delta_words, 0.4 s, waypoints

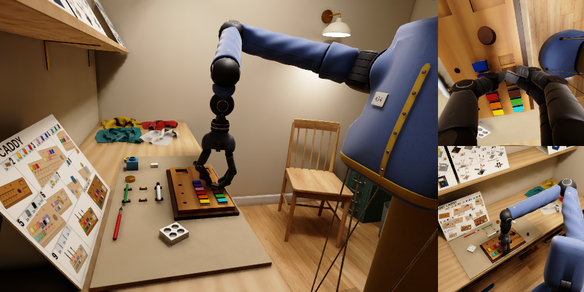R 17 372 798, 0 100 0, 100 0 -2, 20, tips 0 -22 176, 15 19 176, -15 23 178. Base. Camera 1237, 2 30 96, 100 -8 0

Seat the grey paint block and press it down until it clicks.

R left 1 up 15 near 7 tipaway 1 ccw 14 tipright 1 close 15t500505499i500500500m500493498 B500500500
